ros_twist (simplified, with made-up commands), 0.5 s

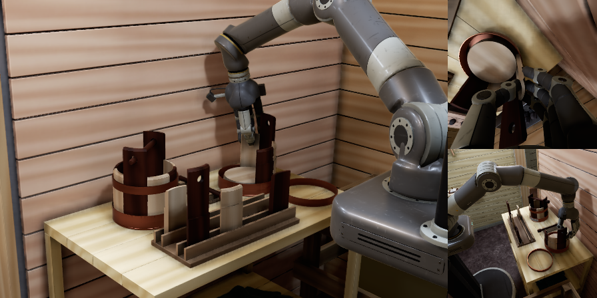R 704 -259 128, -8 -23 -97, 58 -80 14, 2, tips 0 -12 175, 30 8 177, 0 13 179, -30 8 177. Base. Camera -373 1008 630, 65 -69 -31, -73 -69 2

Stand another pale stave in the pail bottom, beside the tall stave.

twist: {linear: {x: 0.000, y: 0.000, z: -0.010}, angular: {x: 0.00, y: 0.00, z: -0.01}}
gripper: {position: 0.000}
thumb: {thumb_x: 0.000, thumb_y: -0.055, thumb_z: 0.029}
index: {index_x: 0.000, index_y: 0.027, index_z: 0.012}
middle: {middle_x: 0.000, middle_y: 0.042, middle_z: 0.018}
ring: {ring_x: 0.000, ring_y: 0.026, ring_z: 0.011}
cmd_vel: {linear: {x: 0.000, y: 0.000}, angular: {z: 0.000}}
